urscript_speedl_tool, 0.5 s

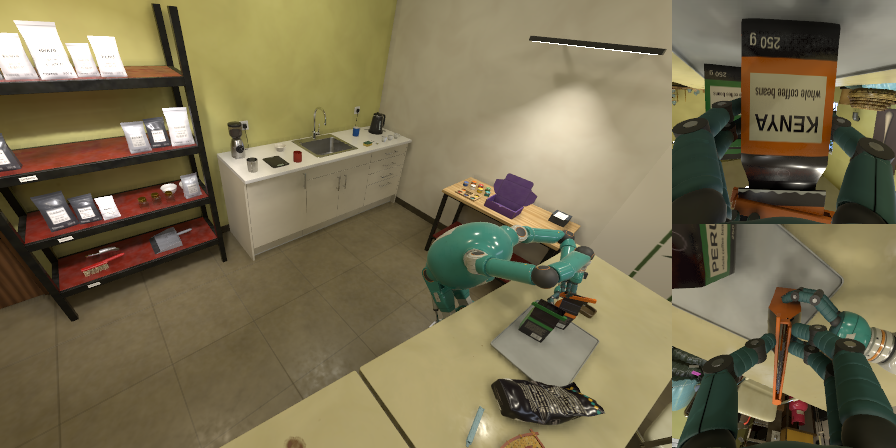R 1233 1012 936, 14 98 -13, 34 8 94, 13, tips 0 -17 145, 12 16 146, -12 11 146. L 1270 1136 922, -45 35 -82, 88 0 -48, 78, tips 0 50 145, 12 -45 147, -12 -45 146. Base. Camera 1227, 5 59 81, 100 -8 0

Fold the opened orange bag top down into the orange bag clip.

speedl(in_tool([-0.001, -0.001, 0.013, -0.03, 0.20, -0.01]), a=5) # right
rq_move(255) # right
set_thumb([0.000, 0.000, 0.000]) # right
set_index([0.000, 0.000, 0.000]) # right
set_middle([0.000, 0.000, 0.000]) # right
speedl(in_tool([0.000, 0.000, 0.000, 0.00, 0.00, 0.00]), a=5) # left
rq_move(128) # left
set_thumb([0.000, 0.000, 0.000]) # left
set_index([0.000, 0.000, 0.000]) # left
set_middle([0.000, 0.000, 0.000]) # left
set_base([0.000, 0.000, 0.000])
